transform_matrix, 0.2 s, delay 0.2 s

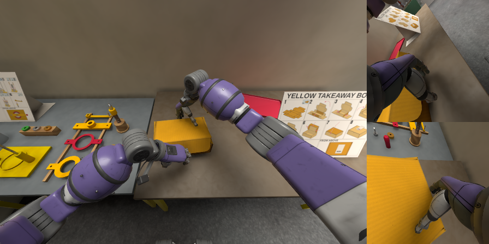R 568 -27 869, -26 -26 -93, 66 66 -36, 96, tips 15 -12 123, 21 103 125, 4 107 125, -12 107 122. L 365 28 836, 13 8 -99, -22 97 5, 62, tips 15 -9 125, 21 -86 126, 4 -86 125, -12 -87 122. Base. Head -1 48. Camera 161 -2 1320, 66 -1 -75, -2 -100 0
right matrix: -0.709 0.657 -0.257 0.568 0.705 0.660 -0.259 -0.027 -0.001 -0.365 -0.931 0.869; gripper: 0.096; thumb: 0.015 -0.012 0.123; index: 0.021 0.103 0.125; middle: 0.004 0.107 0.125; ring: -0.012 0.107 0.122
left matrix: -0.968 -0.219 0.126 0.365 -0.210 0.974 0.083 0.028 -0.141 0.054 -0.988 0.836; gripper: 0.062; thumb: 0.015 -0.009 0.125; index: 0.021 -0.086 0.126; middle: 0.004 -0.086 0.125; ring: -0.012 -0.087 0.122
base: 0.000 0.000 0.000
head: -0.019 0.845

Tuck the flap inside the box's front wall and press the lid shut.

right matrix: -0.711 0.629 -0.315 0.569 0.703 0.635 -0.320 -0.025 -0.001 -0.449 -0.894 0.874; thumb: 0.016 -0.012 0.123; index: 0.023 0.091 0.128; middle: 0.004 0.106 0.125
left matrix: -0.966 -0.226 0.128 0.376 -0.217 0.973 0.083 0.029 -0.144 0.053 -0.988 0.860; thumb: 0.015 -0.008 0.125; middle: 0.005 -0.085 0.125; ring: -0.015 -0.087 0.122
